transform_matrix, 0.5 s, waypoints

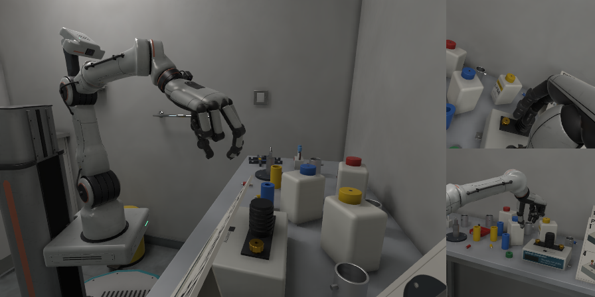R 505 -278 1084, 22 -1 -98, 80 -58 18, 50, tips 21 31 176, 34 102 178, 9 102 177, -14 57 94, -30 55 85. Base. Camera 488 -845 1224, 4 97 -23, 100 -4 0
matrix: 0.563 0.797 0.219 0.505 0.818 -0.575 -0.009 -0.278 0.119 0.184 -0.976 1.084; gripper: 0.050; thumb: 0.021 0.031 0.176; index: 0.034 0.102 0.178; middle: 0.009 0.102 0.177; ring: -0.014 0.057 0.094; little: -0.030 0.055 0.085
base: 0.000 0.000 0.000

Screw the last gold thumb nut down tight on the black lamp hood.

done
